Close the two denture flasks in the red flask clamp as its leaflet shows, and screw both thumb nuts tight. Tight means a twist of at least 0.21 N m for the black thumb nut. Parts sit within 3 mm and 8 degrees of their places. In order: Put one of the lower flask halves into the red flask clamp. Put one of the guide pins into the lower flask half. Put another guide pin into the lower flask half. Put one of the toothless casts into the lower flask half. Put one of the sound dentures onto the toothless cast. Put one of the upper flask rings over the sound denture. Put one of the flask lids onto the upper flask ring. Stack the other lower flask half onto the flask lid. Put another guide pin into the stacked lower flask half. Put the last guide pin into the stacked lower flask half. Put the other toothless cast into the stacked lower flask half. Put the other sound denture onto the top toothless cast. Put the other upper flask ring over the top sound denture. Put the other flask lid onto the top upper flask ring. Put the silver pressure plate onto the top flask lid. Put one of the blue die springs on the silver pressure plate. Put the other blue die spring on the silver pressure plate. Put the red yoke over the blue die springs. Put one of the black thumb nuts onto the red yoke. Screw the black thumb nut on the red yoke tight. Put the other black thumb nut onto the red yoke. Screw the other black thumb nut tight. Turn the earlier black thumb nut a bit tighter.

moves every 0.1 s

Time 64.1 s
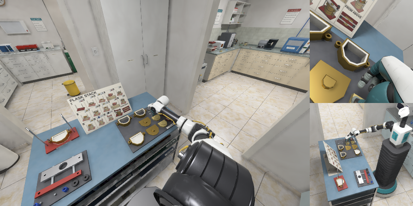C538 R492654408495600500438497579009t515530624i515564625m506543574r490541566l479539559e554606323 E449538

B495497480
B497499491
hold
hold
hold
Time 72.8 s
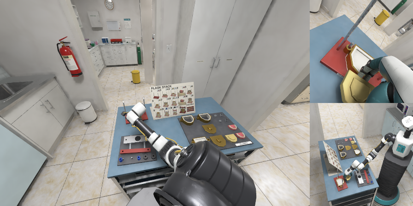C538 R464656395500600500470500595057t516511625i524583625m507583625r490542556l478542551e518624309 E449538

hold
hold
hold
hold
R497499513
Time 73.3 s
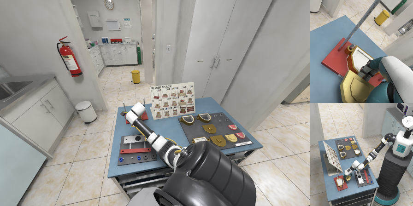C538 R463656395500600500470500595057t516511625i524583625m507583625r490542556l478542551e519624309 E449538

R492501528
R488501538500501501500
R488502542
R489501539
R491500532501501500500
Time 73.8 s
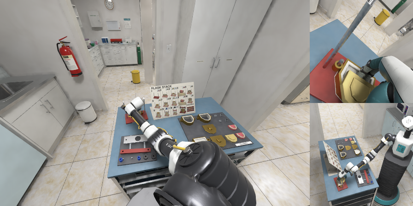C538 R458658415500600499471501596057t516511625i524583625m507583625r490542556l478542551e504612321 E449538

R495498516
R499497504
hold
hold
hold
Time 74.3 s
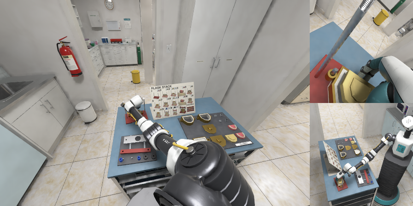C538 R457658419499600499472500596057t516511625i524583625m507583625r490542556l478542551e500607324 E449538

hold
R500502498
R500507498501499501500
R500508498
R500506499
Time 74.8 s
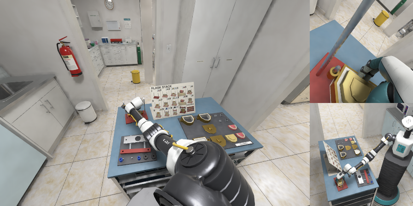C538 R457661419499600500471500596057t516511625i524583625m507583625r490542556l478542551e500608323 E449538

R500502499
Rt500523496m499490498r500501499
hold
hold
R501501498t501512499i500494500m500495499
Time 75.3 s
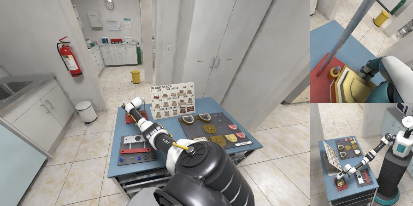C538 R456662420498600500471499596057t515511624i524582625m506583625r490543556l478542551e499607324 E449538

Rt501500500i501500500m501500500
Rt500498500i500502500m500502500
Rt500496500i500504500m500504500
Rt500494500i499506500m500507500r500498502l500499501
Rt500494500m500507500r500499504l501497503
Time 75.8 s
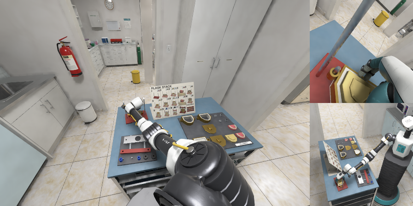C538 R456662420498600500471499596067t515506624i524588626m506588625r490542557l478541551e499607324 E449538

Rt500494500i500502500r500497505l500499504
Rm500504501r500499506l500499503
R501495497t499500500l500501504
R501485496t500502500r500501503l501499504
R502476491500498500500t500503500m500498500r500500503l501499504
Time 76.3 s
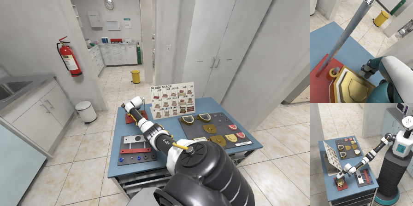C538 R457658419499600500471499596073t515503624i524589626m506593626r490541564l478540558e500608323 E449538

R503473481500495500500t500507500i500497500m500494499r500500501l501499501
R507474472500492500500t500502500i500499500m500500499r500500502l500500501
R512475470500490500500t500499500i500501500m500499500r500500501
R522475475499489500500
R531475483499487500500i500501500m500499500
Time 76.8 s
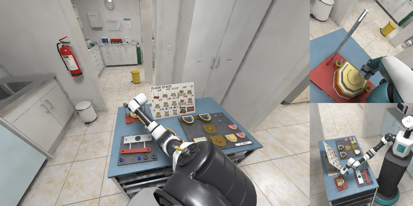C538 R464645407499600501455499589069t515505624i524589626m506589625r490540566l478539559e517616320 E449538

R533477491500488500500
R529481496500491500500
R519487498499494500500
R508493499
hold
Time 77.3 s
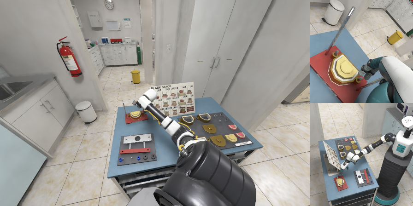C538 R474639405498600500445499583069t515505624i524589626m506589625r490540566l478539559e535612323 E449538

hold
hold
B499497494
B497492483
R502498499 B494486470
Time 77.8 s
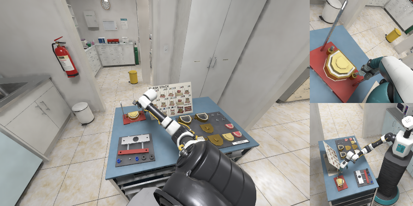C538 R475639406499600500445499583069t515505624i524589626m506589625r490540566l478539559e535612324 E449538

B492480459
B490475449
B488471440
B486468433
B484465427
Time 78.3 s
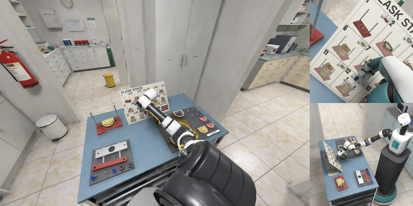C538 R475639405499600500445499583069t515505624i524589626m506589625r490540566l478539559e532612323 E449538

B483464424
B483463423
B484464425
B485466427
B486468432
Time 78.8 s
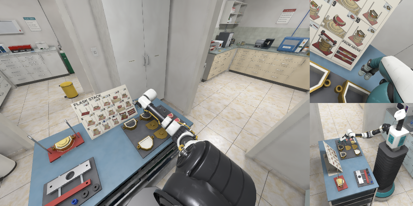C538 R474639405498600500445499583069t515505624i524589626m506589625r490540566l478539559e531612323 E449538

B488471440
B490475449
B492481459
B494486470
B496491482
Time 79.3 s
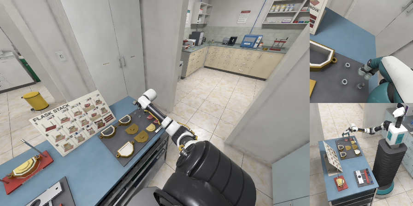C538 R473639405498600500445499583069t515505624i524589626m506589625r490540566l478539559e534612323 E449538

hold
hold
hold
hold
hold
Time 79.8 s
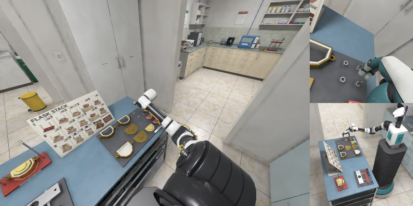C538 R474639405499600500445499583069t515505624i524589626m506589625r490540566l478539559e536612323 E449538

hold
hold
hold
hold
hold
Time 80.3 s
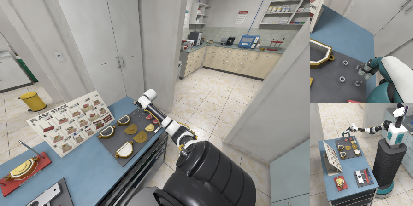C538 R474639405499600500445499583069t515505624i524589626m506589625r490540566l478539559e536612323 E449538

R507507505500495500500t500505500i500496500m500495500
R515517511501490500500
R522525516501487500500t500504500i500496500
R525531518501485500500t500505500m500498500
R522534516501487500500t499500500i500501500m500500501
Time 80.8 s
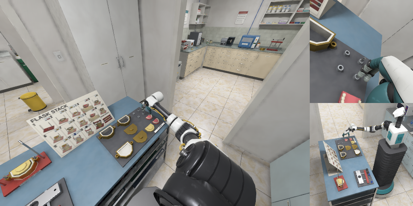C538 R484652413499600501428499570058t515511624i524585626m506584625r490540566l478539559e540609326 E449538

R516535511501490500500t500499500i500499500m500499500
R509533506501493500500m500500499
R504530502m500500499
R501524499500499500500
R500516498m500500501
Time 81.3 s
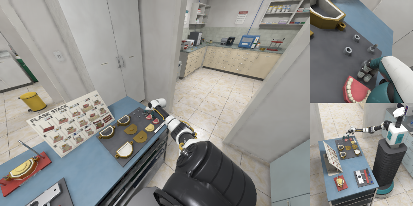C538 R487669416498600500423499563059t515510624i524584626m506584625r490540566l478539559e535609326 E449538

R500507499
hold
Rt499501500
hold
Rt499506500i500495500m500495500
hold
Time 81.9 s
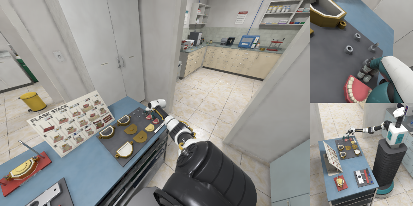C538 R487669416499600501423499563057t516509624i524581626m506581626r490540566l478539559e533609327 E449538

Ri500495500m500495500
Ri500495500m500494500
R500501498t499505500i500495500
Rt499505500i500494500m500494500
Rt499500500i500494500m500494500
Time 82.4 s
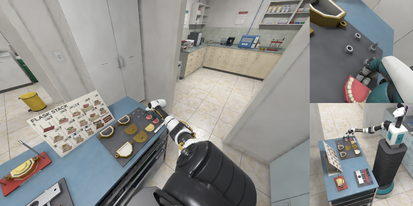C538 R487669416499600501423499563048t516511624i524574626m506574626r490540566l478539559e533609327 E449538

Ri500499500m500494500
Rt500506500i500498499m500498499
Rt500514499i499496499m500497498r500500498l501500498
Rt501521497i499492498m500495497r500500497
Rt501521497m500494498r500500497l501500497
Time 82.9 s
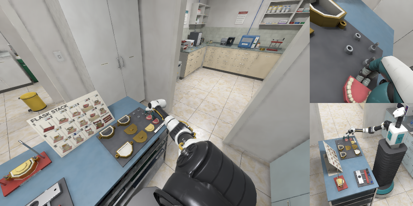C538 R487669416499600501423499563045t516512624i524572625m506572625r490540564l479539558e533609327 E449538

Ri499491498m500492498r500500497
Ri499490498r500500497l501500498
Rr500500497l500500498
Rr500500497l500500498
hold
Rr500501497l500501498
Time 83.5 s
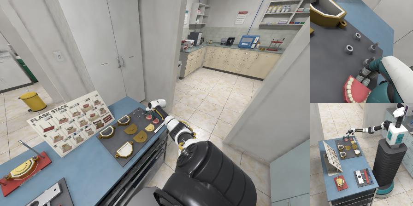C538 R487669416499600501423499563044t516512624i524572625m507571625r490540559l479539554e533609327 E449538

R499500498
R499497498
R499492498r499501499l500501499
R498485497
R495480495501501500500
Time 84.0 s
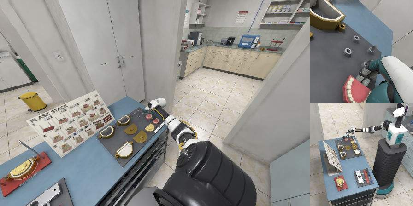C538 R487666415499600501423498564044t516513624i524572625m507571625r490542557l478541552e535609326 E449538

R485479488501502500500t501520497r500501499l500501499
R473481481500504500500
R463484475500505500500
R459488473500505500500
R457491472500506500500
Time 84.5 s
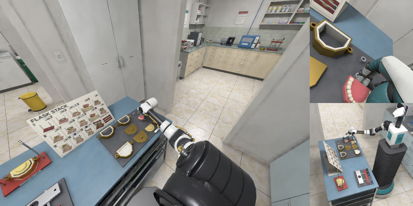C538 R470658405499600502428498570044t515513624i524572625m507571625r490542556l478542551e532615321 E449538

R457491472500506500500
R457491471500505500500
R458492471500505500500
R458492471500506500500
R459492473500506500500
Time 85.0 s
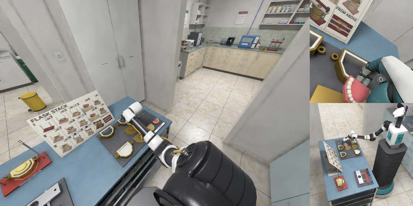C538 R447654390498600502437498577044t515513624i524572625m507571625r490542556l478542551e513623310 E449538

R465493477500504500500
R475494482500503500500
R487496490
hold
hold
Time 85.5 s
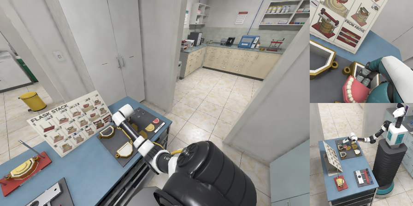C538 R438653384499600502440498580044t515513624i524572625m507571625r490542556l478542551e502624304 E449538

hold
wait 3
R501499498
hold
hold
hold
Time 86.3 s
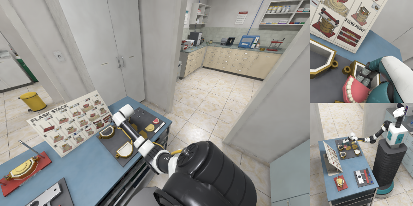C538 R438653384499600502439498580044t515513624i524572625m507571625r490542556l478542551e503624304 E449538

B501502501
B502510506
B505520513
R497497496500500499500 B507531520
B509541526
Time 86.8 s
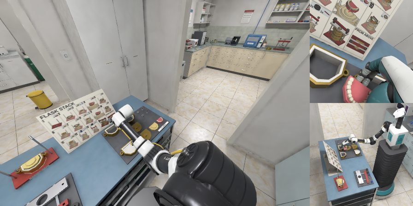C538 R437653383499600501439498580044t515513624i524572625m507571625r490542556l478542551e500624302 E449538

B511549531
B513556535
B514561538
B514563540
B513564541
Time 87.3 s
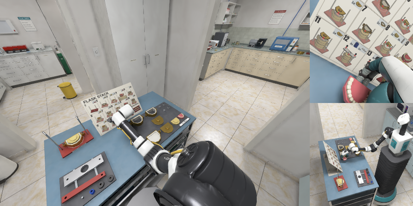C538 R438653383499600501439499580044t515513624i524572625m507571625r490542556l478542551e502624303 E449538

B513564541
B513562540
B513557537
R500498499 B511550532
B509543527
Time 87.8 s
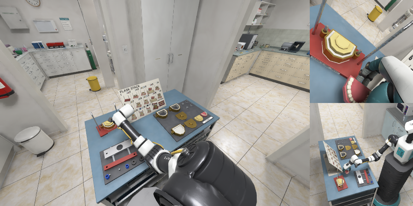C538 R439653384499600501439499580044t515513624i524572625m507571625r490542556l478542551e501624303 E449538

B508534521
B506523515
B503513509
hold
hold
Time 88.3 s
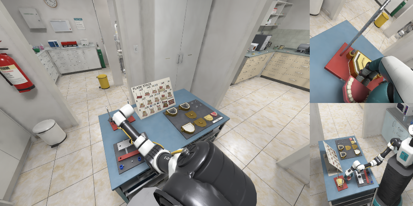C538 R439653384499600501439499580044t515513624i524572625m507571625r490542556l478542551e504624305 E449538

hold
hold
hold
hold
hold
